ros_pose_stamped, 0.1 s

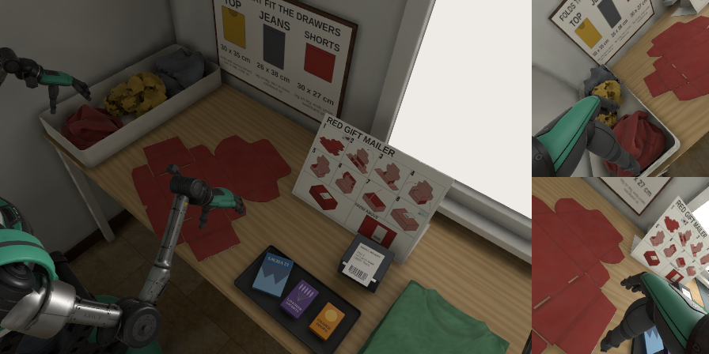R 539 -177 893, -11 -4 -99, 99 -6 -11, 96, tips 15 -12 123, 21 106 124, 4 106 125, -13 107 122, -28 104 102. L 416 432 1015, -2 1 -100, -100 7 2, 96, tips 15 12 123, 21 -106 124, 4 -106 125, -13 -107 122, -28 -104 102. Base. Camera 169 -764 1854, 45 47 -76, 73 -68 1
right_pose: {position: {x: 0.5389, y: -0.1765, z: 0.8932}, orientation: {x: -0.725, y: -0.687, z: 0.053, w: 0.024}}
right_gripper: {position: 0.0960}
right_thumb: {thumb_x: 0.0150, thumb_y: -0.0121, thumb_z: 0.1230}
right_index: {index_x: 0.0211, index_y: 0.1057, index_z: 0.1242}
right_middle: {middle_x: 0.0040, middle_y: 0.1064, middle_z: 0.1253}
right_ring: {ring_x: -0.0125, ring_y: 0.1068, ring_z: 0.1216}
right_little: {little_x: -0.0282, little_y: 0.1045, little_z: 0.1022}
left_pose: {position: {x: 0.4159, y: 0.4318, z: 1.0148}, orientation: {x: 0.683, y: -0.730, z: -0.010, w: 0.003}}
left_gripper: {position: 0.0960}
left_thumb: {thumb_x: 0.0150, thumb_y: 0.0120, thumb_z: 0.1231}
left_index: {index_x: 0.0211, index_y: -0.1057, index_z: 0.1242}
left_middle: {middle_x: 0.0040, middle_y: -0.1062, middle_z: 0.1253}
left_ring: {ring_x: -0.0126, ring_y: -0.1069, ring_z: 0.1215}
left_little: {little_x: -0.0281, little_y: -0.1044, little_z: 0.1022}
base: {forward: 0.0000, left: 0.0000, turn_left: 0.000}

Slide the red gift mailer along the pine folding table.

right_pose: {position: {x: 0.5426, y: -0.1771, z: 0.8488}, orientation: {x: -0.725, y: -0.687, z: 0.053, w: 0.024}}
right_thumb: {thumb_x: 0.0149, thumb_y: -0.0120, thumb_z: 0.1231}
right_index: {index_x: 0.0211, index_y: 0.1056, index_z: 0.1243}
right_middle: {middle_x: 0.0039, middle_y: 0.1063, middle_z: 0.1253}
right_ring: {ring_x: -0.0126, ring_y: 0.1067, ring_z: 0.1216}
right_little: {little_x: -0.0282, little_y: 0.1043, little_z: 0.1022}
left_pose: {position: {x: 0.4533, y: 0.4015, z: 0.9865}, orientation: {x: 0.661, y: -0.751, z: -0.014, w: -0.001}}
base: {forward: 0.0001, left: 0.0000, turn_left: 0.000}
